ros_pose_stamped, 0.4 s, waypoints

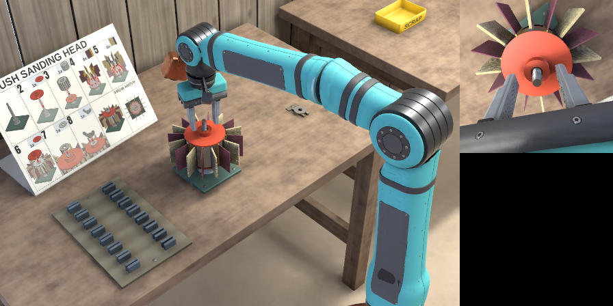R 627 110 965, 0 0 -100, 21 98 0, 50. Camera -522 830 2025, 62 -43 -65, -59 -81 -3
pose: {position: {x: 0.6275, y: 0.1101, z: 0.9653}, orientation: {x: -0.108, y: -0.994, z: 0.000, w: 0.002}}
gripper: {position: 0.0504}

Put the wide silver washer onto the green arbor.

pose: {position: {x: 0.6370, y: 0.0345, z: 1.0009}, orientation: {x: -0.080, y: -0.997, z: 0.000, w: 0.002}}
